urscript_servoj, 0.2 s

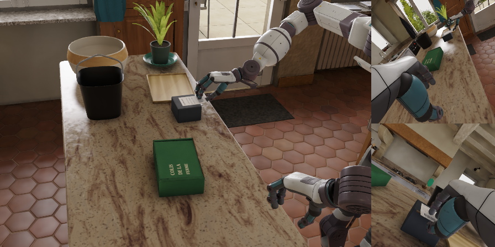R joints 96 94 -122 115 -44 -29 128, 591 -541 89, 64 0 -77, 77 -1 64, 18, tips 22 38 153, 30 76 155, 6 76 155. L joints 90 68 -85 101 119 -53 -47, 641 285 198, 6 -15 -99, -37 92 -16, 60, tips 21 -18 153, 30 -98 155, 6 -98 154. Torso joints 569. Base. Camera 1143 887 938, -26 -80 -55, -96 29 3
servoj([1.6813, 1.6367, -2.1367, 2.0063, -0.7598, -0.4986, 2.2394]) # right
rq_move(217) # right
set_thumb([0.022, 0.038, 0.153]) # right
set_index([0.030, 0.076, 0.155]) # right
set_middle([0.006, 0.076, 0.155]) # right
servoj([1.5645, 1.1874, -1.4831, 1.7626, 2.0721, -0.9237, -0.8117]) # left
rq_move(126) # left
set_thumb([0.021, -0.018, 0.153]) # left
set_index([0.030, -0.098, 0.155]) # left
set_middle([0.006, -0.098, 0.154]) # left
set_torso([0.569])
set_base([0.000, 0.000, 0.0000])

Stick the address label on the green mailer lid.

servoj([1.6807, 1.6396, -2.1356, 2.0080, -0.7610, -0.4968, 2.2393]) # right
rq_move(234) # right
set_thumb([0.022, 0.041, 0.153]) # right
set_index([0.030, 0.071, 0.155]) # right
set_middle([0.006, 0.071, 0.155]) # right
set_base([0.000, 0.000, 0.0001])
